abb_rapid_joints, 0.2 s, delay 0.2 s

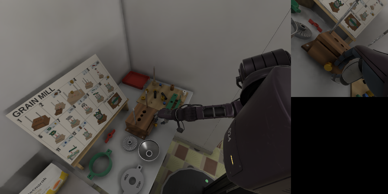R joints -32 26 -5 118 -16 -36 44, 338 -244 56, 29 -4 -96, 95 -15 29, 20, tips 12 23 105, 20 56 105, 5 55 105, -9 34 55, -18 33 50. Torso joints 802. Base. Camera 262 182 742, 22 -63 -74, -96 -29 -4
MoveAbsJ [-31.8,25.6,-4.8,117.7,-15.5,-36.2,44.4], vmax, fine, tool0;
g_MoveTo 20.0;
Set_thumb [12.4,22.7,104.7];
Set_index [20.1,56.0,105.5];
Set_middle [5.3,54.6,104.8];
Set_ring [-8.5,33.8,55.5];
Set_little [-18.0,32.7,50.2];
Set_torso [802.3];
Set_base [0.0,0.0,0.0];

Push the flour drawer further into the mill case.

MoveAbsJ [-30.3,26.2,-5.1,116.8,-14.5,-36.6,44.2], vmax, fine, tool0;
g_MoveTo 21.8;
Set_thumb [12.3,22.9,104.6];
Set_index [20.1,55.9,105.5];
Set_middle [5.2,58.8,106.0];
Set_little [-18.1,33.0,50.3];
Set_base [-0.1,-0.1,0.0];
